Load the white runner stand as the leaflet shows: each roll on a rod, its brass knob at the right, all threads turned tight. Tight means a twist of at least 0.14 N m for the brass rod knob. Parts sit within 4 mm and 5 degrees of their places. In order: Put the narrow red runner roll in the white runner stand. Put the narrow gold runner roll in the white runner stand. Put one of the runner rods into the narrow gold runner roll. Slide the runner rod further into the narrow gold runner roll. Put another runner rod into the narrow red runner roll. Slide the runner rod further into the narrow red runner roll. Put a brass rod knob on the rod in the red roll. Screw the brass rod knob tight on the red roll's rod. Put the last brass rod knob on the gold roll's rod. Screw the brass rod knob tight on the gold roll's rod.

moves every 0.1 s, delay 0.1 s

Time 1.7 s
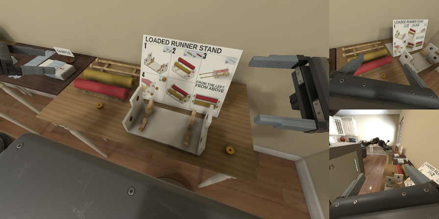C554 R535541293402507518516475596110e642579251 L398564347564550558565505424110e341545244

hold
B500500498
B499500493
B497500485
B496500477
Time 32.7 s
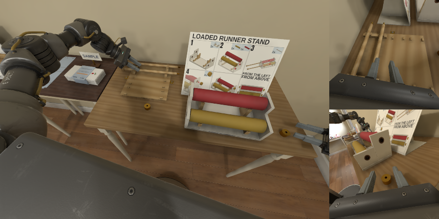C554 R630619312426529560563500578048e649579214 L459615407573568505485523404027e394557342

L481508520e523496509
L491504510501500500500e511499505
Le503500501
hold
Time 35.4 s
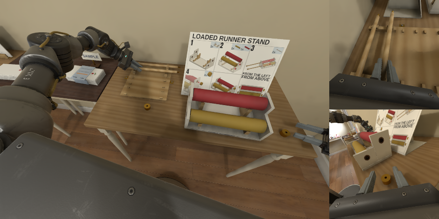C554 R630619312426529560563500578048e649579214 L459623416573568505485524404014e405557347

L482485462497501499500
L481491454496501499500
L484496450496501500500
L489499448497502500500
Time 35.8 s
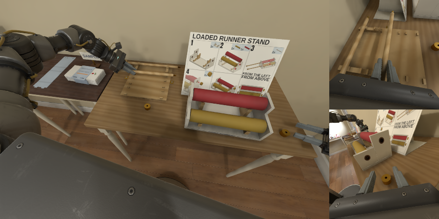C554 R630619312426529560563500578048e649579214 L452618399573568503485520403014e385553338

L495501448497502500500
L499503447496501500500
L504503446496501500500
L508503447496501500500
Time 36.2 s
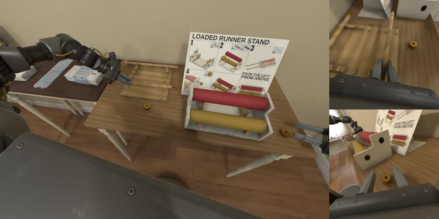C554 R630619312426529560563500578048e649579214 L450619377572569499484515403014e369554325

L511503448496501501500
L513502449496501500500
L513501452496501500500
L513501456497501500500
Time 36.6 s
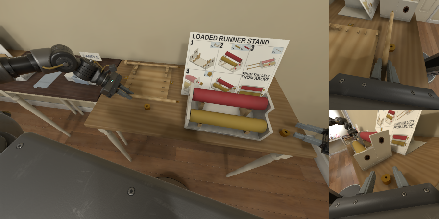C554 R630619312426529560563500578048e649579214 L454620357572569495483510402014e361555317

L511501467498501500500
L507500479498501500500
L503500490
hold
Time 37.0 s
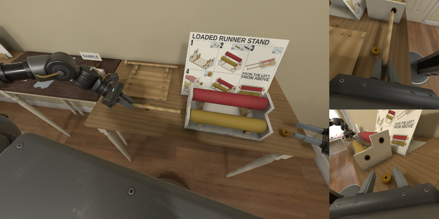C554 R630619312426529560563500578048e649579214 L459620342571570491481507402014e359556314

hold
L500500500
L502500500
L504501499
L505501499501500500500
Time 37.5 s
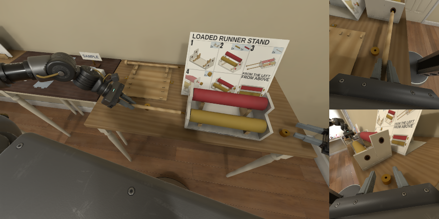C554 R630619312426529560563500578048e649579214 L460620342571570491481507402014e359556314

L505500499
L505500499
L505500499
L506500499
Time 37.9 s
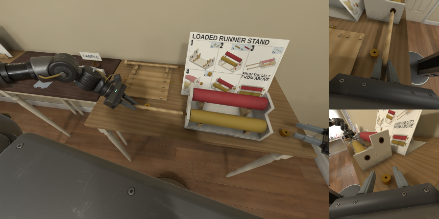C554 R630619312426529560563500578048e649579214 L462621342571570492481507402014e360556315

L506500499
L505500499e503498504
L505499499e503497504
L505499498
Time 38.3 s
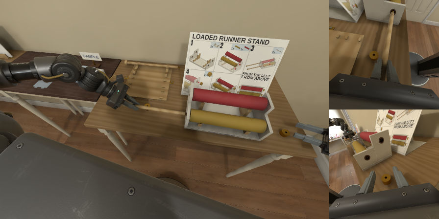C554 R630620312426529560563500578048e649579214 L464621341571570492481507402014e361556317

L505500498
L505500499
L505499499
hold
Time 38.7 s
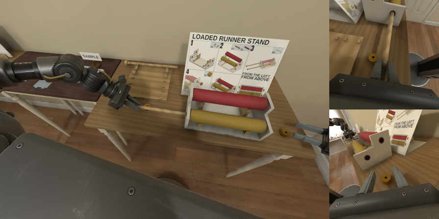C554 R630620312426529560563500578048e649579214 L466621341571570492481507402014e363556318

L501500500
L500500500
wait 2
L504500499
L511499498
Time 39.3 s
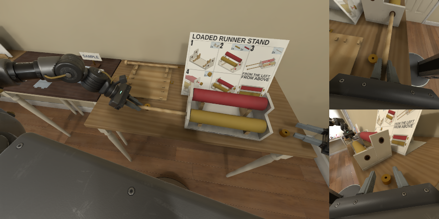C554 R630620312426529560563500578048e649579214 L467621340571570492481507402014e363556319

L520499496
L529500494
L538500492
L544499491e534505529
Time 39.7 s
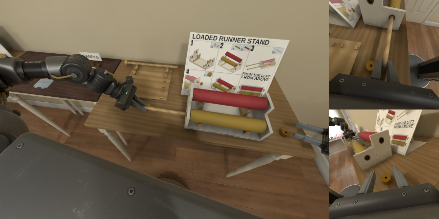C554 R630620312426529560563500578048e649579214 L475621339571570492481507402014e368558324

L546499491e539503530
L546499491500500499500
L545499491
L544499491
